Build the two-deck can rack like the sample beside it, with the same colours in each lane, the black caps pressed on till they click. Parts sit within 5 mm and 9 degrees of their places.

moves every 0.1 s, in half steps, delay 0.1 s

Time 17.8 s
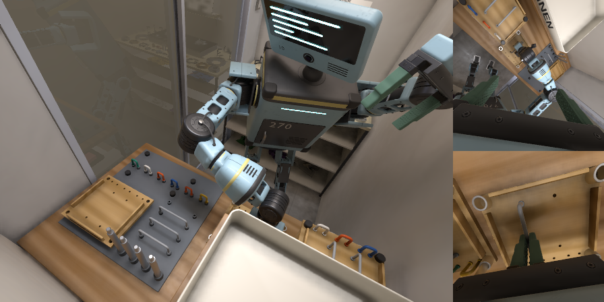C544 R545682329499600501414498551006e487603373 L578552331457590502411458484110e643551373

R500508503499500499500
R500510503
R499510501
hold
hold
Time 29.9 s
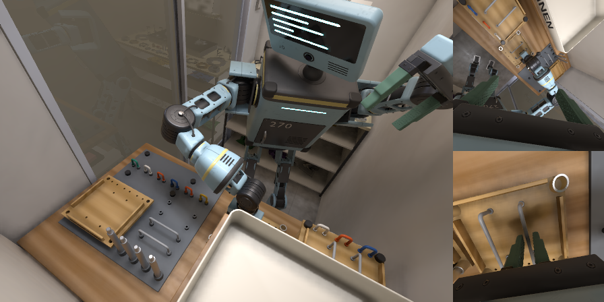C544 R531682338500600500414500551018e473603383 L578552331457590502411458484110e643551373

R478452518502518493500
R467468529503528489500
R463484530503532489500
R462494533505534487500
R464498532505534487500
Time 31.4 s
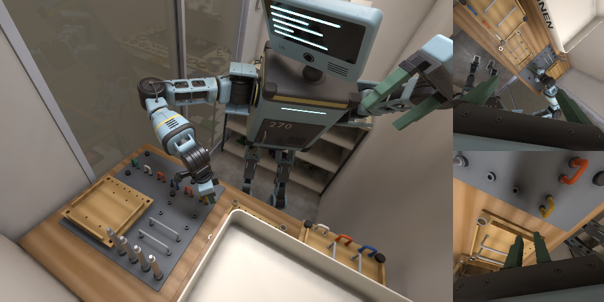C544 R504671361531595496483510598021e445604424 L578552331457590502411458484110e643551373

R463498530502534487500
R461496529503534486500
R460496530505532487503
R463498530505532487500
R463498530503534489500
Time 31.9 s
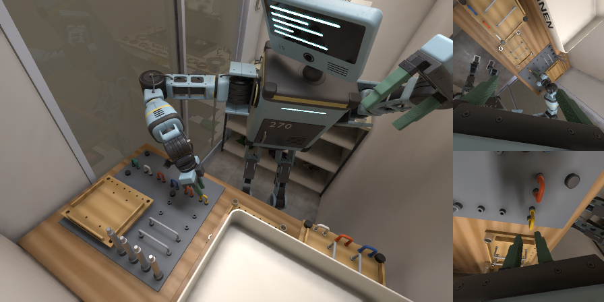C544 R493670369539591488514507599024e441606443 L578552331457590502411458484110e643551373

R460496530503534489500
R461500529505532487500
R463504527505530487500
R471516522502524490500
R484532512500514494500
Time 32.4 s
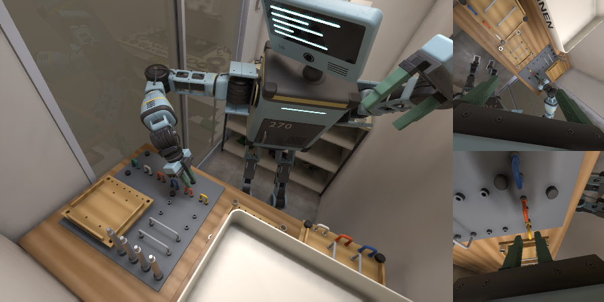C544 R483670376544587479543500590024e442607461 L578552331457590502411458484110e643551373

R493534504
R497518500
hold
hold
R501514501500502500497
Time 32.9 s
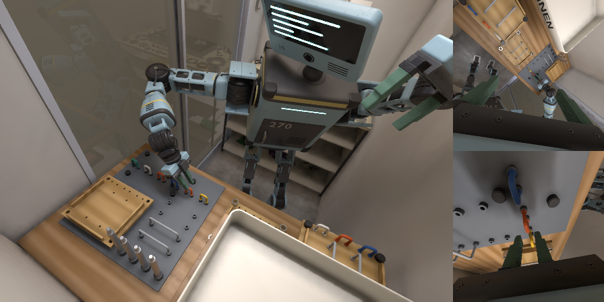C544 R482675377545586477547499588024e442607463 L578552331457590502411458484110e643551373

R501530499500502500492
R501536499
R499530499
R499518501
hold
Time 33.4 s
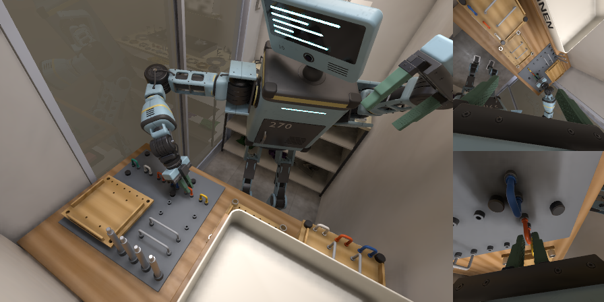C544 R482682377545586477547499588016e442607461 L578552331457590502411458484110e643551373

R500500500
R500500500500500500484
hold
hold
hold
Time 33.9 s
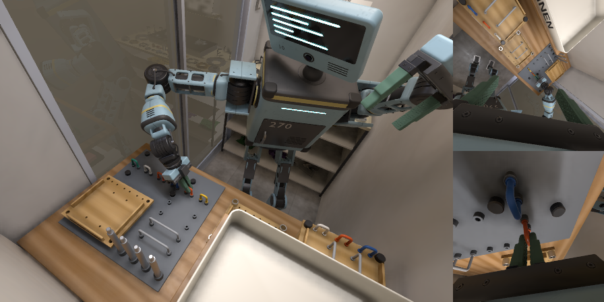C544 R482683377545586477547499588007e442607461 L578552331457590502411458484110e643551373

R500496500
R501474499
R506450497
R520432492e500502506
R539424485e499502493
R561436474e496498470
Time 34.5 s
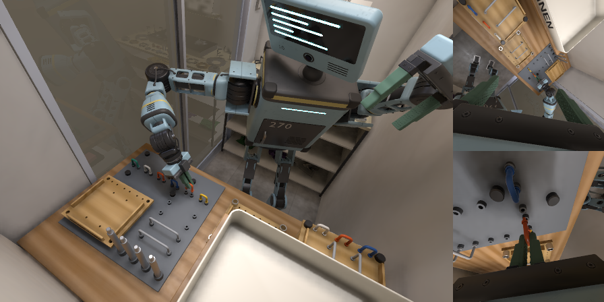C544 R484673376545586476547499588007e442607462 L578552331457590502411458484110e643551373

R580454468
R591478462500502500500
R596496461
R598502461e501488402
R598504461e509484394
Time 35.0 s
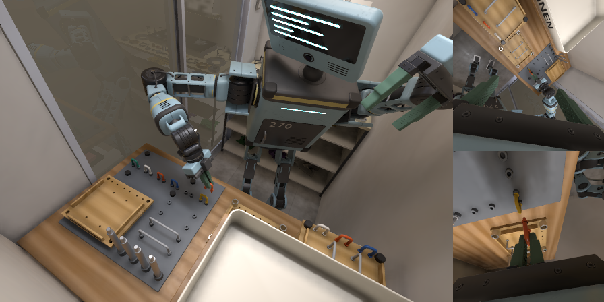C544 R505663368544587477548499588007e441606447 L578552331457590502411458484110e643551373

R598504461500502500500
R597506463
R598504461
R597506460499502499500
R597512463
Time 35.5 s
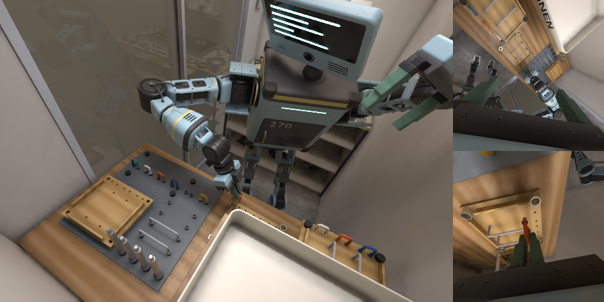C544 R531665359544587477549499587007e447603418 L578552331457590502411458484110e643551373

R594518462500502500500e560502398
R594526462500502500500e566504404
R591530462e571514412
R578536469499502499500e564520431
R563540476
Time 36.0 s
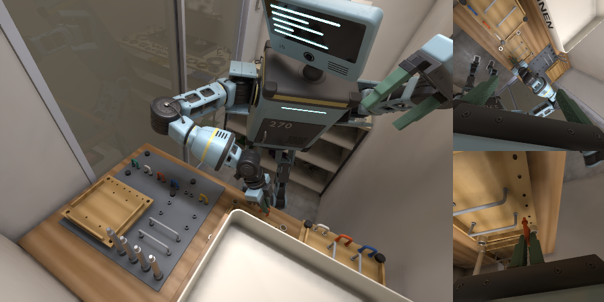C544 R557670349543587476550499587007e463604391 L578552331457590502411458484110e643551373

R536544485
R514542495
R501528499
hold
hold
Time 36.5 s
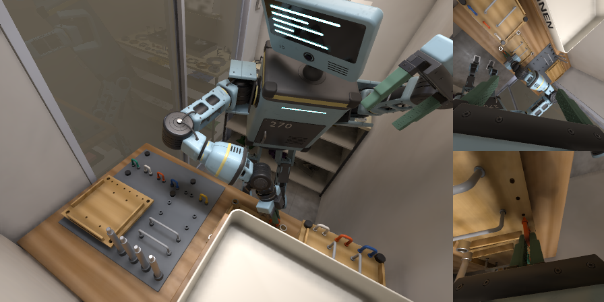C544 R566680345544587476551499586007e472611384 L578552331457590502411458484110e643551373

hold
R500502500
R500506500
R500508500
R500508500
R500506500
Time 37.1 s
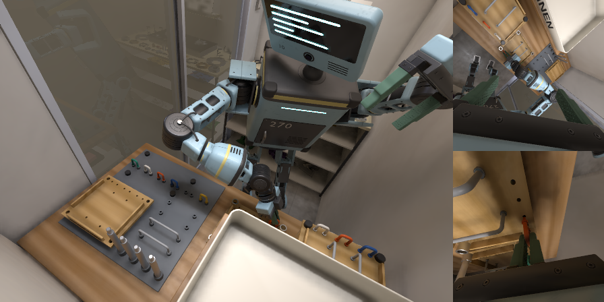C544 R566681345544587475551499586007e472611384 L578552331457590502411458484110e643551373

R500506500
R500508500
R500508500
R500510500499502501500
R500510500
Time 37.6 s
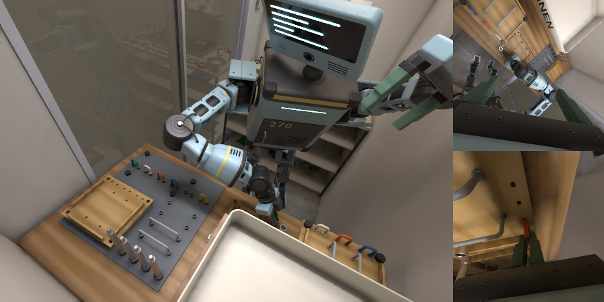C544 R566683345544587476551499586007e472612384 L578552331457590502411458484110e643551373

R500508500500500500500
hold
hold
R500502500500500500511
hold
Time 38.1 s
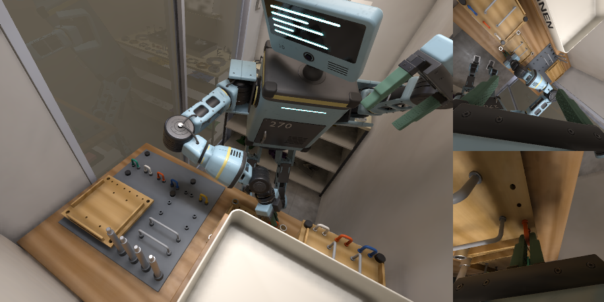C544 R566685345543587475551499586007e472613383 L578552331457590502411458484110e643551373

hold
hold
R500494500
R500472500
R494450503501500501500e491466503
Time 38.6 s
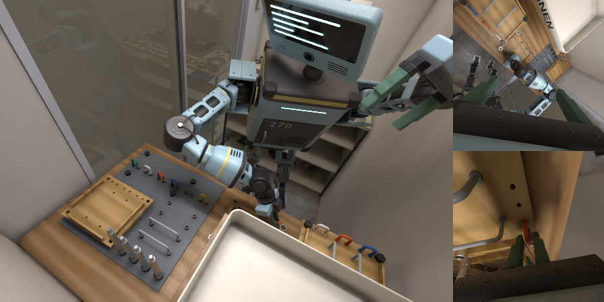C544 R566684345543587475551499586018e472613383 L578552331457590502411458484110e643551373

R467450515503500503500e473458521
R437462530503500506500
R413476539504500507500
R403492546505498509500
R399498547505498509500e437484582
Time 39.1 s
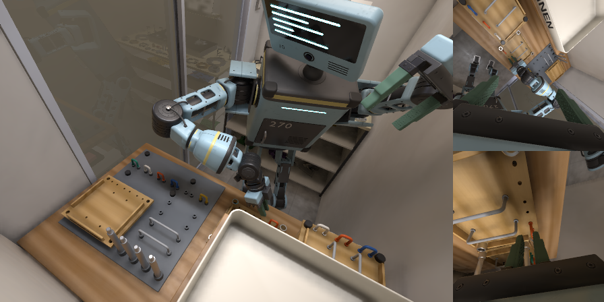C544 R551674352539589477551500586018e463605392 L578552331457590502411458484110e643551373

R400498546507498510503
R400498546507500510500
R399498547507500510500
R399498547505500509500
R400498546505498509500
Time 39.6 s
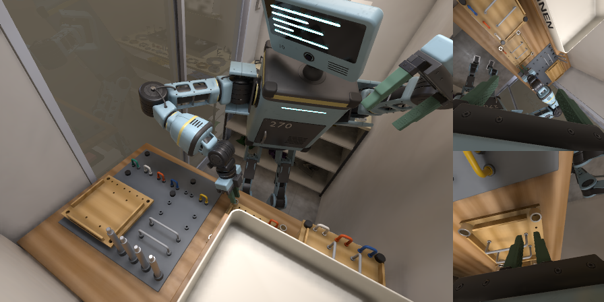C544 R524673364532593482550500586021e447603416 L578552331457590502411458484110e643551373

R400498546505498509500
R399498547507500510500
R399498547507500510500
R400498546507498510500
R400496546505498509500
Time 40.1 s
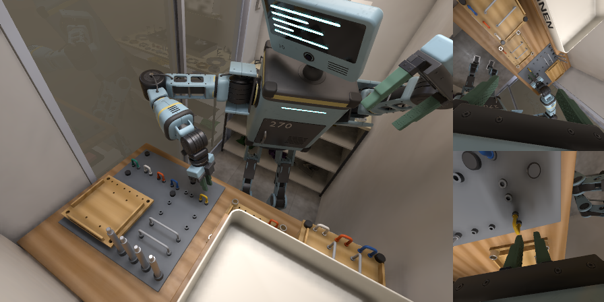C544 R497672376525596487549499587021e441606444 L578552331457590502411458484110e643551373

R399496547505500509500e509512588
R399498547505500511500e514518578
R400498546505500511500
R400496546505500509500
R399498547505498509500
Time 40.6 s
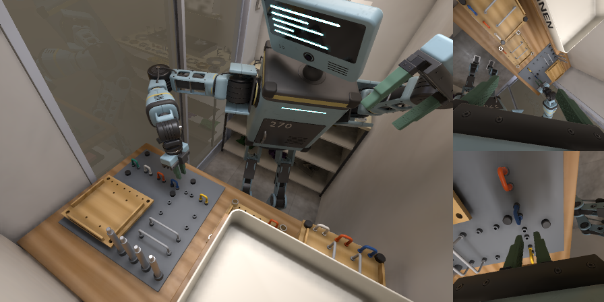C544 R470671388517598491549500587021e443609466 L578552331457590502411458484110e643551373

R400498546507498510500e513510546
R400496546507500510503e513510537
R400496546505500509500e512506530
R400496546504498510500e511500526
R399498547505498511500e508498520
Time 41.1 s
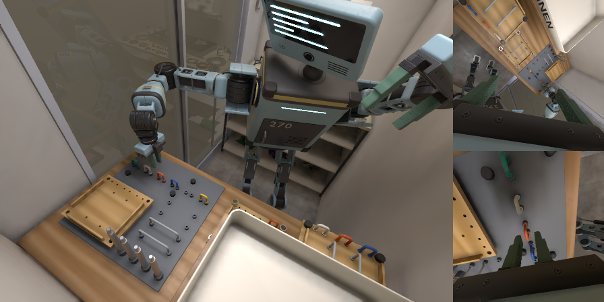C544 R443671400509599495548500588024e447611478 L578552331457590502411458484110e643551373

R400498546507500510500e507502516
R407502542505500509500
R419508539504500507500
R449522524503500506500
R477536511
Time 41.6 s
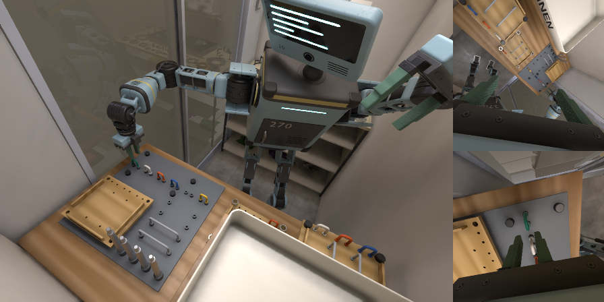C544 R418671411502600500547500588024e448610482 L578552331457590502411458484110e643551373

R493528501
hold
hold
hold
R500514500501500501497
R500528500500500503492e500508500
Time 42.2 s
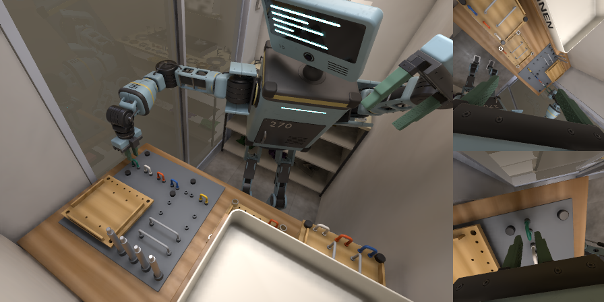C544 R417676411501600500547500588024e448610481 L578552331457590502411458484110e643551373

R500534500499500501500
R501530499
R500518500
hold
R500500500
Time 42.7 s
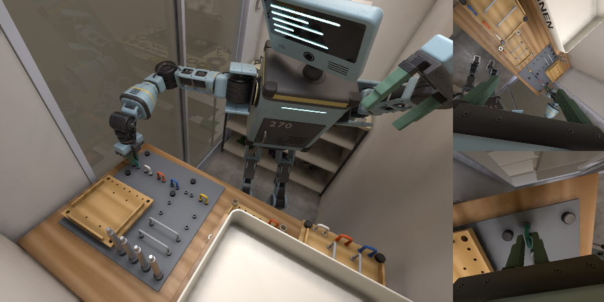C544 R417683411500600500547500588016e448611480 L578552331457590502411458484110e643551373

R500500500500500500484
hold
hold
hold
R501496499
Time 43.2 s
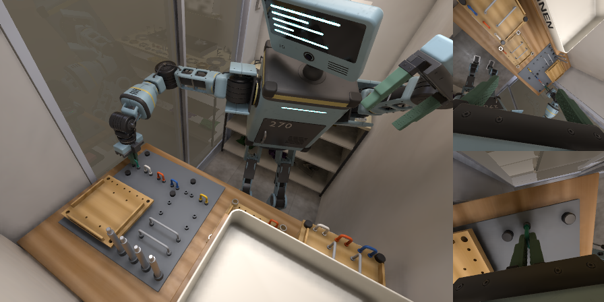C544 R417683411500600500547500588007e448611480 L578552331457590502411458484110e643551373

R501472499
R506446497
R524428491e503500506
R544422480e501502501
R567436469e499502496
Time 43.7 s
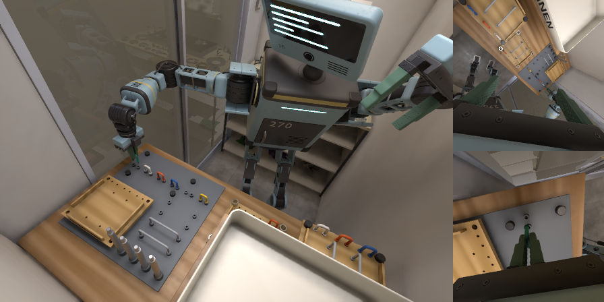C544 R420671410500600500547500588007e448610482 L578552331457590502411458484110e643551373

R586460462
R596482458
R600496454501502499500
R601502453e482498461
R603502454e484498454
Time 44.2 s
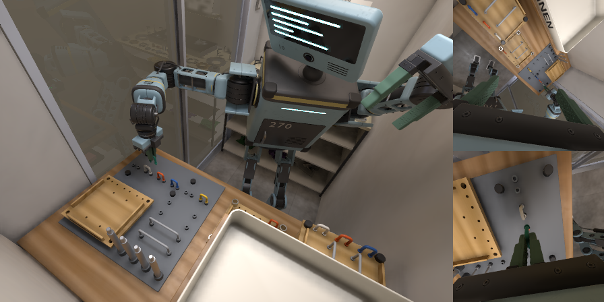C544 R444664400499600501548500588007e447609478 L578552331457590502411458484110e643551373

R600502454499500499500e483492444
R601504456e482490435
R600502454499502499500
R601502456
R601502453
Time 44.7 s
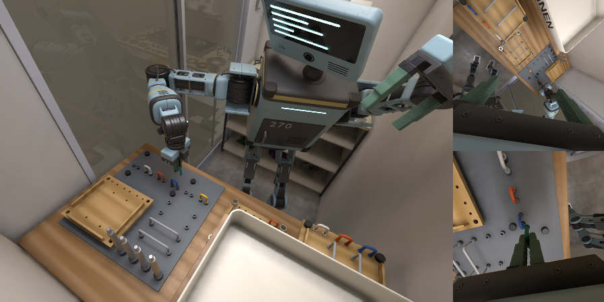C544 R472664388500600501549500587007e442607461 L578552331457590502411458484110e643551373

R601502453
R600504454500502500500
R601506456e515482380
R603508454e522482382
R600510454e534486382
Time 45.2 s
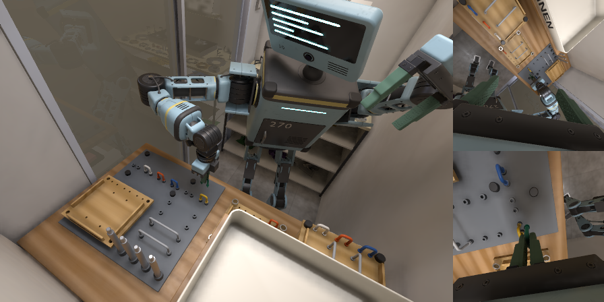C544 R499665376499600501550500587007e443603432 L578552331457590502411458484110e643551373

R601514456e546492381
R599516455499502499500e553496388
R600514454
R600518454
R600518454
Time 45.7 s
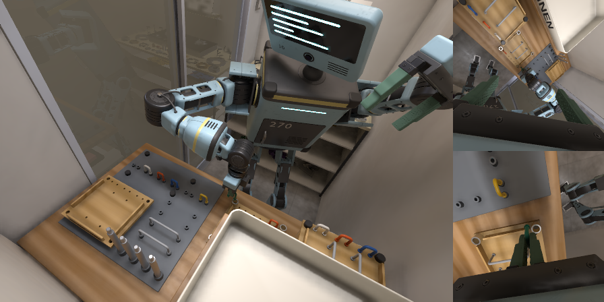C544 R526669365500600501550500586007e456601401 L578552331457590502411458484110e643551373

R597520457500502500500
R590524461e578510428
R576530466e569512445
R546538478e540518470
R519542491
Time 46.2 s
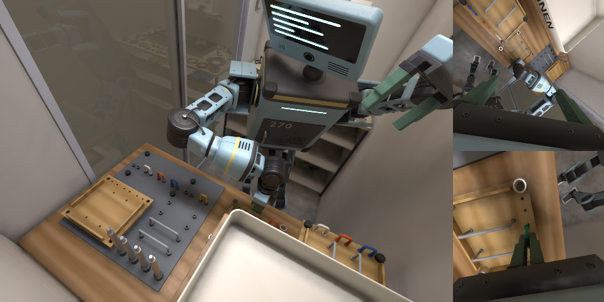C544 R549676355499600501551500586007e477604380 L578552331457590502411458484110e643551373

R503530500
hold
hold
hold
hold
R497504500
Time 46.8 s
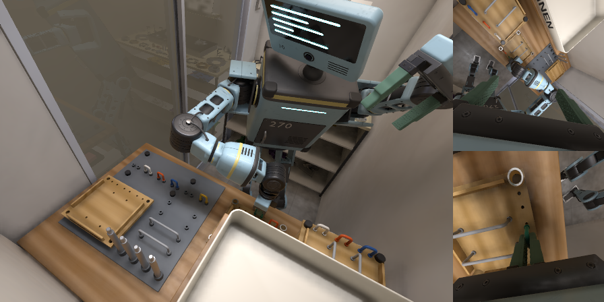C544 R550681354500600501551500586007e479608378 L578552331457590502411458484110e643551373

R497508500
R500508500
R500506500
R500506500
R500508500
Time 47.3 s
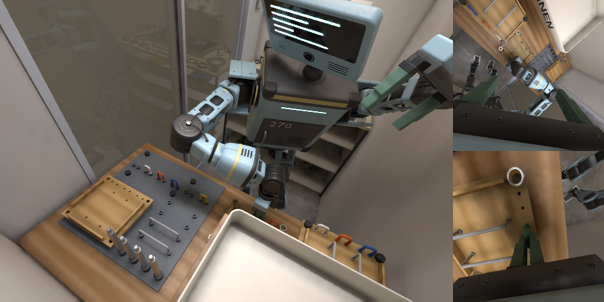C544 R550682354500600501551500586007e479608378 L578552331457590502411458484110e643551373

R500508500
R500508500
R500510500
R500510500
R500506500
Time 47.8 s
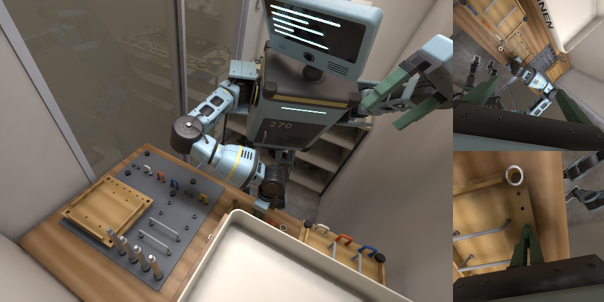C544 R550685354500600501551500586007e479610378 L578552331457590502411458484110e643551373

R500502500
hold
hold
R500502500500500500511
hold
hold
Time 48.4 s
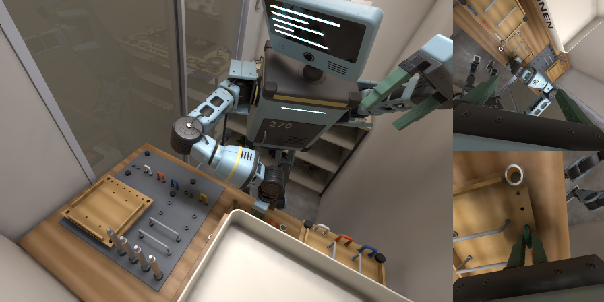C544 R550685354500600501551500586018e479610378 L578552331457590502411458484110e643551373

hold
R500484500
R499460501
R480446505
R447450514500498500500
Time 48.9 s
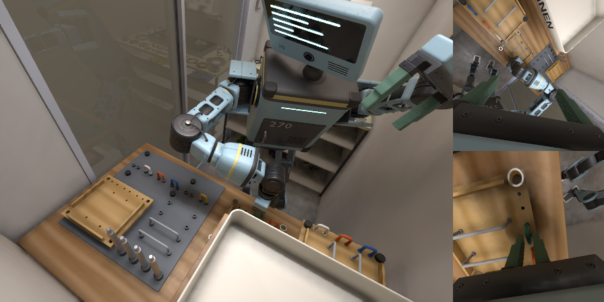C544 R550680354500600500551500586018e479608378 L578552331457590502411458484110e643551373

R417464524500498500503
R402478530500498500500e422480572
R396488530e423486582
R395490532500498500500e426492590
R395492532e430498597
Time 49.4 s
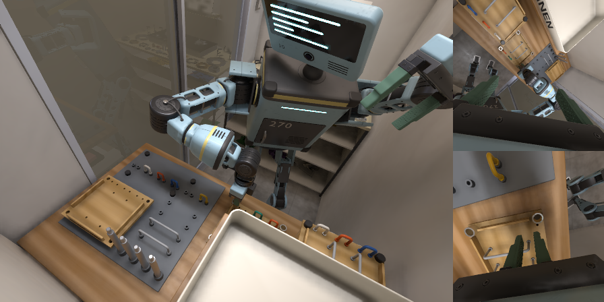C544 R526673361500600500550500587021e461603394 L578552331457590502411458484110e643551373

R395490532503496500500e441500598
R396492530501496501503e451500599
R403498529
R426512521500498500500
R459532512
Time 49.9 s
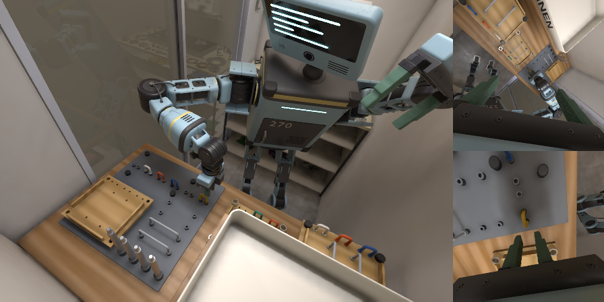C544 R499671369500600500548500588024e446603420 L578552331457590501411458484110e643551373

R486532503
R499518499
hold
hold
hold
R500514500500500500497
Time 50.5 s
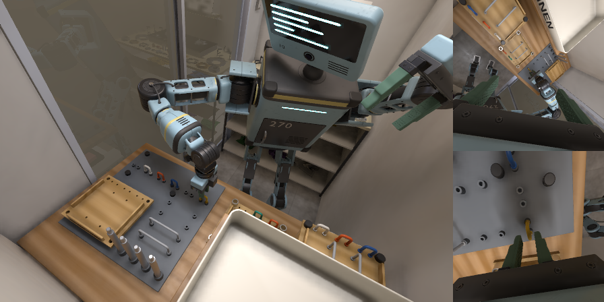C544 R496676369501600500547500588024e444605425 L578552331457590502411458484110e643551373

R501528501500500500492
R501534501
R500530500
R499518499
hold
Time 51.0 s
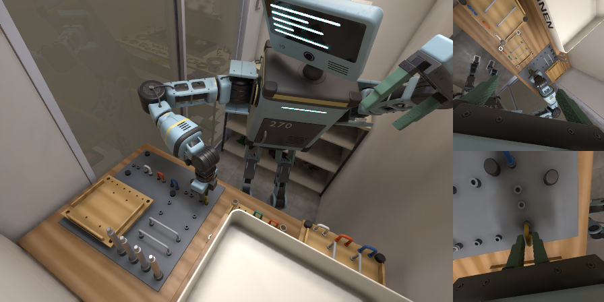C544 R496682370501600500547499588016e445607423 L578552331457590502411458484110e643551373

hold
R500498500500500500484
hold
R500500500
hold
